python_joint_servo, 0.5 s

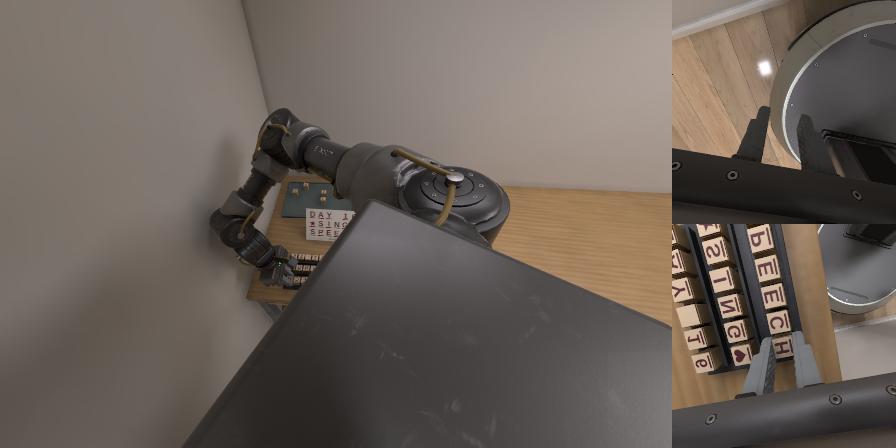R joints 80 24 -122 103 -68 -3 140, 377 -236 888, -26 -14 -95, -48 88 0, 19. L joints 7 11 -118 29 -1 -16 118, 73 254 480, 0 0 -100, 0 -100 0, 30. Torso joints 885. Base. Head -58 53. Camera 89 -63 1573, 32 -51 -79, -85 -53 0
right.servo_j([1.390, 0.411, -2.121, 1.792, -1.189, -0.058, 2.450])
right.gripper.move(0.019)
left.servo_j([0.114, 0.188, -2.067, 0.500, -0.018, -0.283, 2.061])
left.gripper.move(0.030)
torso.move(0.885)
base.move(0.000, 0.000, 0.000)
head.move(-1.010, 0.919)

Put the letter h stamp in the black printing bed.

right.servo_j([1.413, 0.418, -2.109, 1.827, -1.207, -0.048, 2.474])
right.gripper.move(0.030)
left.servo_j([0.113, 0.186, -2.067, 0.498, -0.017, -0.281, 2.061])
